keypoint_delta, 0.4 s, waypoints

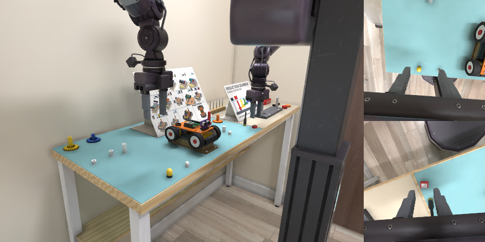R 352 298 1084, 0 100 0, -82 0 -57, 34. L -77 183 679, 0 100 0, 64 0 77, 53. Base. Camera 364, 0 29 96, 100 -1 0

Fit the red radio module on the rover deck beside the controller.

R500545499497500495501500509 L500500500 B500500500
